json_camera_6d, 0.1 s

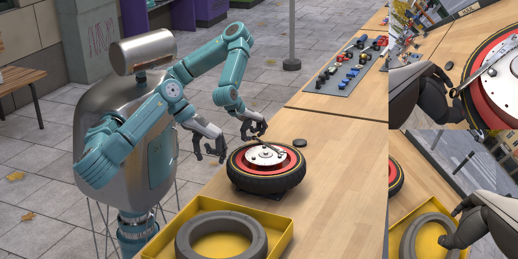R 46 80 1533, 8 90 44, 92 11 -39, 32, tips 16 15 124, 15 79 126, 6 44 74. L 216 35 1954, 8 90 44, -84 30 -46, 16, tips 17 -25 107, 17 -69 108, 6 -44 74. Base. Camera 1020, -8 -90 -44
{"right": {"position": [0.046, 0.080, 1.533], "rotation": [0.395, -0.432, 0.811, 0.915, 0.109, -0.388], "gripper": 0.032, "thumb": [0.016, 0.015, 0.124], "index": [0.015, 0.079, 0.126], "middle": [0.006, 0.044, 0.074]}, "left": {"position": [0.216, 0.035, 1.954], "rotation": [0.541, 0.332, -0.773, -0.837, 0.296, -0.459], "gripper": 0.016, "thumb": [0.017, -0.025, 0.107], "index": [0.017, -0.069, 0.108], "middle": [0.006, -0.044, 0.074]}, "base": [0.000, 0.000, 0.000]}

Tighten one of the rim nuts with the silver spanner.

{"right": {"position": [0.046, 0.080, 1.533], "rotation": [0.395, -0.432, 0.811, 0.915, 0.109, -0.388], "gripper": 0.031, "thumb": [0.016, 0.015, 0.124], "index": [0.015, 0.079, 0.126], "middle": [0.006, 0.044, 0.074]}, "left": {"position": [0.216, 0.038, 1.956], "rotation": [0.541, 0.332, -0.773, -0.838, 0.296, -0.459], "gripper": 0.016, "thumb": [0.017, -0.025, 0.107], "index": [0.017, -0.069, 0.108], "middle": [0.006, -0.044, 0.074]}, "base": [0.000, 0.000, 0.000]}
